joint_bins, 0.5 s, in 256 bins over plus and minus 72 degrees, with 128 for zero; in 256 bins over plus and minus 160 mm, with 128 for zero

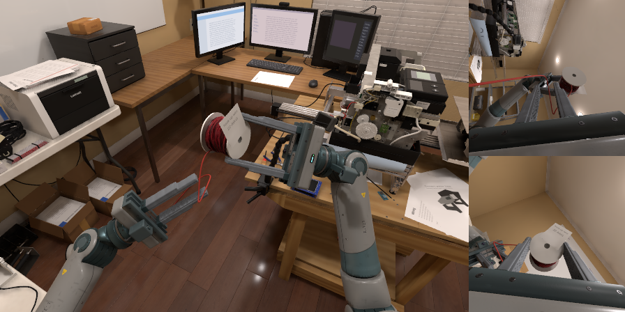R joints 16 15 14 122 -64 70 -102, 501 -157 471, 18 91 37, 45 -41 79, 73. L joints 22 18 -34 103 -47 45 18, 526 -73 346, 4 -91 40, 21 40 89, 32. Torso joints 751. Head -18 39. Camera 136 -28 747, 73 -25 -63, -32 -95 0

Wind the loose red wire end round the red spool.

128 128 128 128 128 128 128 127 133 123 125 122 130 132 129 64 128 128 128
